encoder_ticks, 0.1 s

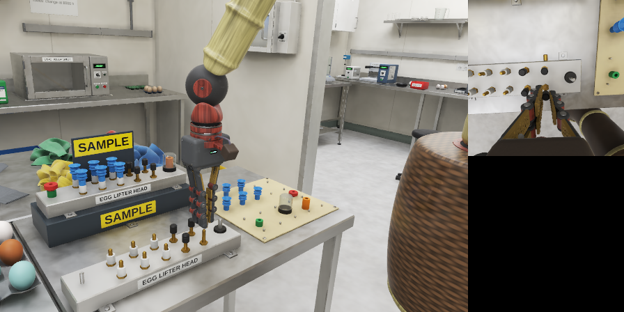R joints -45 30 37 85 0 28 42, 433 403 954, 0 -1 -100, 6 -100 1, 13. Torso joints 411. Base. Camera -159 793 1319, 75 -59 -31, -60 -80 5
1535,2393,2472,3010,2046,2365,2521,13,411,0,0,2048

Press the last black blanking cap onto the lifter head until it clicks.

1534,2401,2474,3006,2046,2361,2522,0,411,0,0,2048
